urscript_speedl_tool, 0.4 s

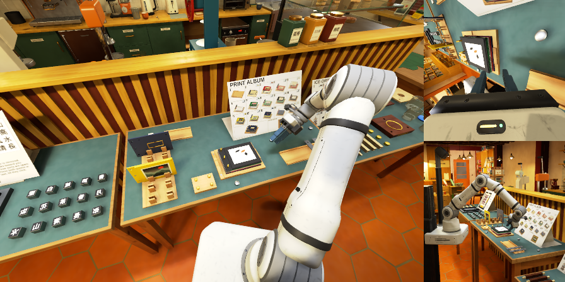R 295 576 508, -63 72 -30, 69 69 21, 36. Base. Head 9 49. Camera 667, 0 75 66, 100 0 0

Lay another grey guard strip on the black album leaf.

speedl(in_tool([-0.089, 0.213, -0.161, -0.95, 0.14, 0.07]), a=5)
rq_move(171)
set_base([0.000, 0.000, 0.000])
set_head([0.00, 0.00])
